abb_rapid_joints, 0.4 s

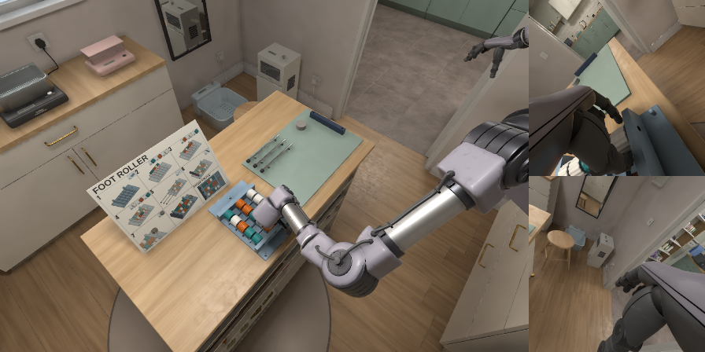R joints -30 114 127 40 -34 81, 487 -386 1201, 0 0 -100, 100 0 0, 96, tips 15 -12 123, 26 105 124, 5 106 125, -16 106 122, -40 102 103. L joints -21 55 90 94 -46 -82, 335 497 890, 14 7 -99, -56 83 -2, 29, tips 15 -16 124, 23 -76 126, 5 -44 72, -11 -40 64, -27 -38 58. Torso joints 781. Base. Camera -110 738 1837, 54 -22 -81, -37 -93 0
T_ROB_R: MoveAbsJ [-30.3,113.9,126.6,39.7,-33.5,80.9], vmax, fine, tool0;
T_ROB_R: g_MoveTo 96.0;
T_ROB_R: Set_thumb [15.0,-12.1,123.1];
T_ROB_R: Set_index [25.9,105.4,124.4];
T_ROB_R: Set_middle [5.0,106.3,125.3];
T_ROB_R: Set_ring [-16.1,106.2,121.7];
T_ROB_R: Set_little [-39.7,102.0,103.2];
T_ROB_L: MoveAbsJ [-21.5,55.0,89.8,94.0,-45.6,-81.6], vmax, fine, tool0;
T_ROB_L: g_MoveTo 28.9;
T_ROB_L: Set_thumb [14.7,-16.0,124.3];
T_ROB_L: Set_index [23.1,-76.3,126.0];
T_ROB_L: Set_middle [5.0,-43.5,72.2];
T_ROB_L: Set_ring [-11.4,-40.3,64.0];
T_ROB_L: Set_little [-27.2,-38.1,58.3];
Set_torso [781.1];
Set_base [0.0,0.0,0.0];

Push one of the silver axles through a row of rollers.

T_ROB_R: MoveAbsJ [-30.3,113.9,126.6,39.7,-33.5,81.0], vmax, fine, tool0;
T_ROB_L: MoveAbsJ [-21.9,55.7,90.3,94.4,-45.2,-81.2], vmax, fine, tool0;
T_ROB_L: g_MoveTo 29.7;
T_ROB_L: Set_thumb [14.8,-15.6,124.3];
T_ROB_L: Set_index [23.5,-76.8,125.9];
T_ROB_L: Set_middle [5.0,-43.5,73.4];
T_ROB_L: Set_ring [-11.5,-39.6,65.7];
T_ROB_L: Set_little [-27.4,-38.0,58.8];
Set_base [0.0,0.2,0.0];
